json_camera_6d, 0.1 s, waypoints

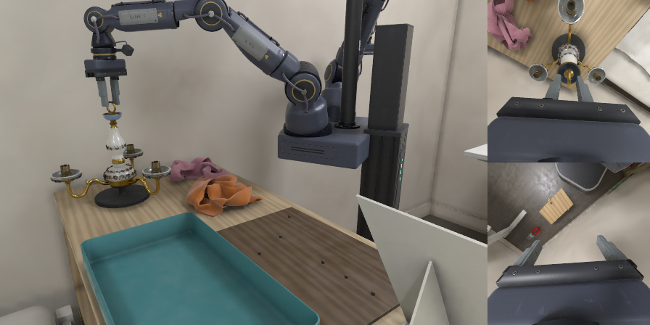R 536 -413 1587, 2 96 29, -100 1 4, 110. L -396 -181 1035, 2 96 29, -48 26 -84, 30. Base. Camera 430, -2 -96 -29
{"right": {"position": [0.536, -0.413, 1.587], "rotation": [-0.035, 0.294, -0.955, -0.999, 0.012, 0.040], "gripper": 0.110}, "left": {"position": [-0.396, -0.181, 1.035], "rotation": [0.877, 0.124, -0.464, -0.480, 0.263, -0.837], "gripper": 0.030}, "base": [0.000, 0.000, 0.000]}

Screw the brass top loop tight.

{"right": {"position": [0.536, -0.413, 1.587], "rotation": [-0.032, 0.293, -0.956, -0.999, 0.014, 0.038], "gripper": 0.110}, "left": {"position": [-0.387, -0.214, 1.004], "rotation": [0.880, 0.118, -0.459, -0.474, 0.270, -0.838], "gripper": 0.042}, "base": [0.000, 0.000, 0.000]}
